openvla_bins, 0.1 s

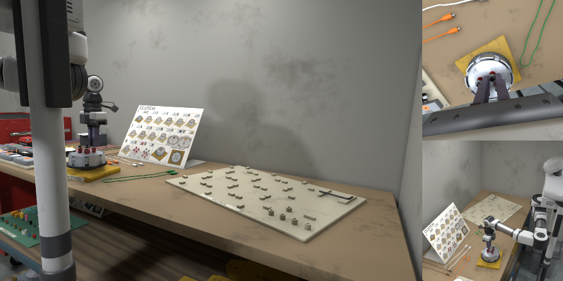R -453 9 1029, -3 99 14, 81 11 -57, 16. Base. Camera 299, 4 -99 -14

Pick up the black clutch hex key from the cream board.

131 122 126 128 126 128 36 128 128 128
